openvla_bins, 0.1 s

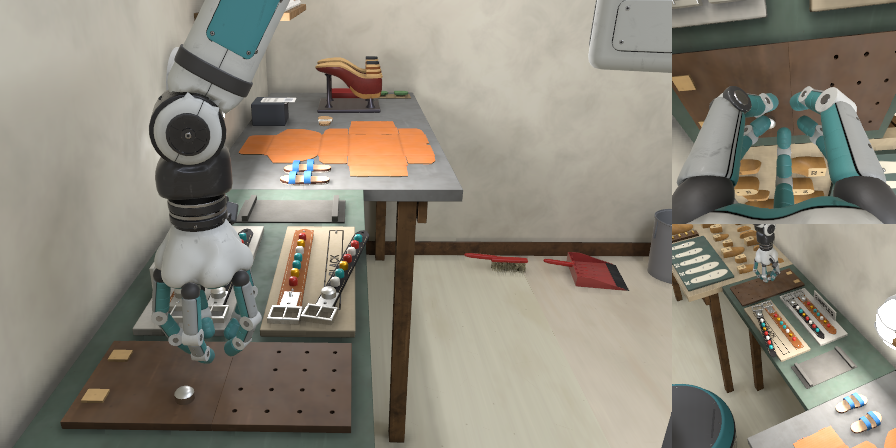R -143 133 657, 1 92 40, 49 35 -80, 33, tips 0 -24 147, 23 -7 147, 14 20 147, -14 20 146, -23 -7 147. Base. Camera 437, -1 -92 -40

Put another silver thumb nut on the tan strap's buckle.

124 130 123 128 93 113 53 128 128 128 128 128 128 128 128 128 128 128 128 128 128 128 128 128 128
